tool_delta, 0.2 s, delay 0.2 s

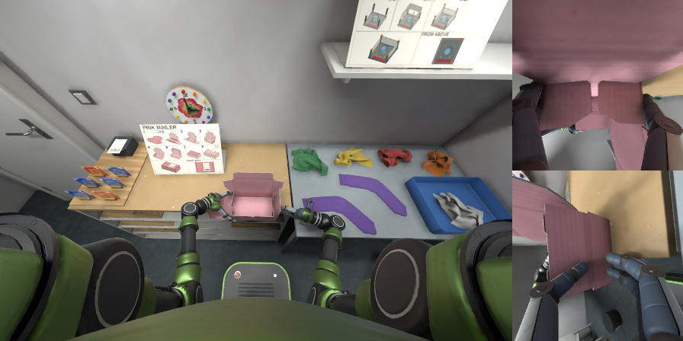R 137 821 310, -77 49 42, 53 85 -1, 25, tips 0 -21 145, 12 21 147, -12 21 147. L -115 862 348, 81 58 7, -1 -11 99, 126, tips 0 72 146, 12 -79 144, -12 -81 143. Base. Camera 1686, 0 83 55, 100 0 0

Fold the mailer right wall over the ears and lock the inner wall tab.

R493485537493493498501t500498501i500500500m500500500 L501500502501500499493t500467506i500541509m500511505
